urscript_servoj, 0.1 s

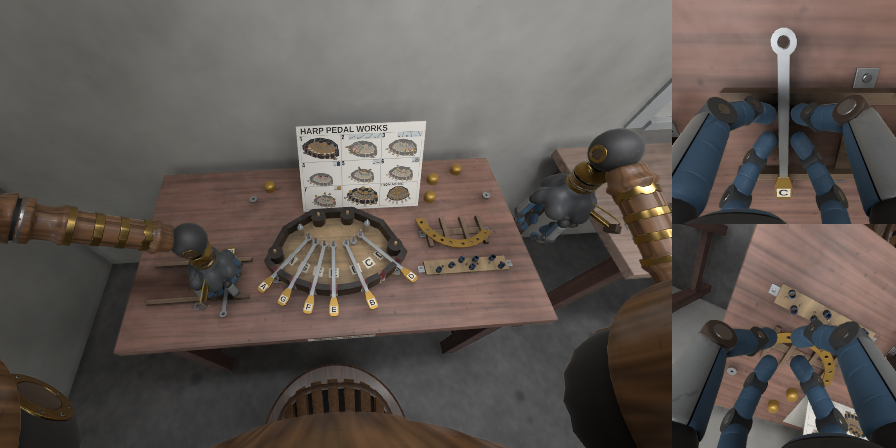R joints 96 52 -85 111 55 -107 -64, 493 -574 222, 0 0 -100, 31 95 0, 28, tips 0 -24 179, 24 0 179, 0 24 179, -24 0 179. L joints 53 85 -142 114 -123 48 -148, 469 304 29, 0 0 -100, -71 71 0, 30, tips 0 24 178, 24 -1 178, 0 -26 179, -25 0 179. Torso joints 524. Base. Head -4 58. Camera 104 -6 934, 52 -4 -85, -8 -100 0
servoj([1.6686, 0.9071, -1.4796, 1.9433, 0.9551, -1.8626, -1.1120]) # right
rq_move(218) # right
set_thumb([0.000, -0.024, 0.179]) # right
set_index([0.024, 0.000, 0.179]) # right
set_middle([0.000, 0.024, 0.179]) # right
set_ring([-0.024, 0.000, 0.179]) # right
servoj([0.9286, 1.4758, -2.4698, 1.9917, -2.1484, 0.8312, -2.5918]) # left
rq_move(215) # left
set_thumb([0.000, 0.024, 0.178]) # left
set_index([0.024, -0.001, 0.178]) # left
set_middle([0.000, -0.026, 0.179]) # left
set_ring([-0.025, 0.000, 0.179]) # left
set_torso([0.524])
set_base([0.000, 0.000, 0.0000])
set_head([-0.0765, 1.0134])

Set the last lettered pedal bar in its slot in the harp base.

rq_move(217) # right
set_middle([0.000, 0.025, 0.179]) # right
servoj([0.9305, 1.4732, -2.4711, 1.9922, -2.1533, 0.8304, -2.5887]) # left
rq_move(225) # left
set_thumb([0.000, 0.021, 0.179]) # left
set_index([0.021, 0.000, 0.179]) # left
set_middle([0.000, -0.020, 0.179]) # left
set_ring([-0.020, -0.001, 0.179]) # left
set_base([0.000, 0.000, 0.0003])
